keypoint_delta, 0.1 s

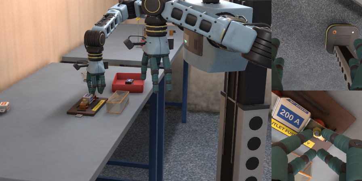R -163 563 1788, 0 100 0, -38 0 93, 11, tips 18 -13 131, 19 15 131, -19 8 129, -19 -8 129. L 57 360 1235, 0 100 0, -24 0 97, 112, tips 19 66 131, 19 -66 131, -19 -66 131, -19 66 131. Base. Camera 1466, 0 30 95, 100 0 0

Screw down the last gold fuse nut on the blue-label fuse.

R493501508517499509482499492t500498500i500501500m500501500r500499500 L500500500 B500500500
